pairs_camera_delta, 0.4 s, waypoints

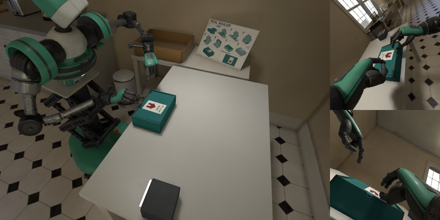R -149 -53 953, 89 38 25, 44 -56 -70, 16, tips 15 31 124, 24 63 125, 6 62 125, -10 40 66, -21 39 60. L -93 -199 1056, 3 81 59, -21 -57 79, 0, tips 33 -78 95, 29 -110 122, 5 -40 64, -10 -38 59, -22 -38 54. Base. Camera 1476, 1 -72 -69

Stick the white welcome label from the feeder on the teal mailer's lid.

R: position x=+0 y=+0 z=+0 grip=+1 thumb thumb_x=-1 thumb_y=-1 thumb_z=+0 index index_x=+0 index_y=+0 index_z=+0 middle middle_x=+0 middle_y=+0 middle_z=+0 ring ring_x=+0 ring_y=+0 ring_z=-1 little little_x=+0 little_y=+0 little_z=+0 | L: position x=+0 y=+0 z=+0 thumb thumb_x=+1 thumb_y=+0 thumb_z=+0 index index_x=+0 index_y=+0 index_z=+0 middle middle_x=+0 middle_y=+0 middle_z=+0 ring ring_x=+0 ring_y=+0 ring_z=+0 little little_x=+0 little_y=+0 little_z=+0 | base forward=-16 left=+0 turn_left=+0.0
